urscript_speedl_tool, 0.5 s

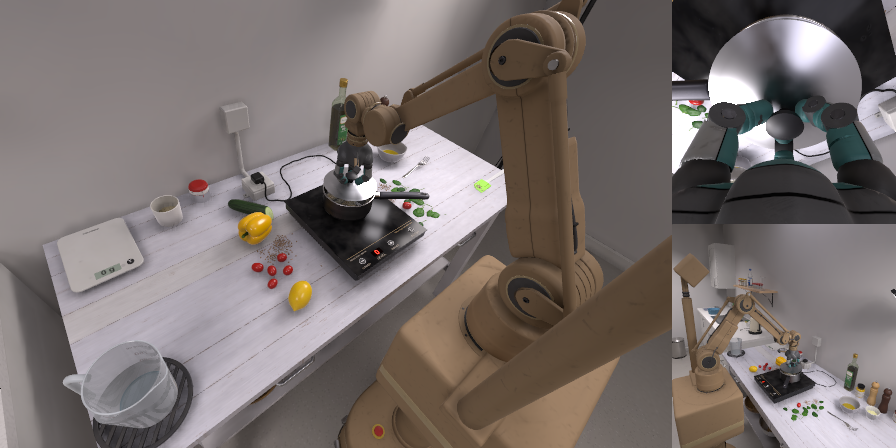R 101 576 762, 0 100 -2, -85 1 52, 27, tips 0 -24 118, 21 12 119, -21 12 118. Camera 755, 7 72 69, 100 -9 0

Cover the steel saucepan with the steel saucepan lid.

speedl(in_tool([0.003, 0.000, 0.034, 0.00, 0.00, 0.00]), a=5)
rq_move(231)
set_thumb([0.000, -0.005, 0.004])
set_index([0.006, 0.004, 0.006])
set_middle([-0.005, 0.004, 0.006])
